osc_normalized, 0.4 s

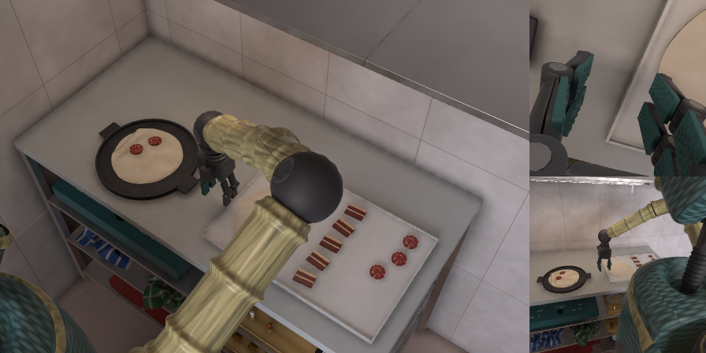R 712 44 71, 0 0 -100, 2 -100 0, 55. Camera -17 -600 1340, 51 35 -78, 55 -83 -1

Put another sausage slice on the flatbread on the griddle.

[0.058, -0.585, 0.000, 0.000, 0.000, 0.000, 0.02]
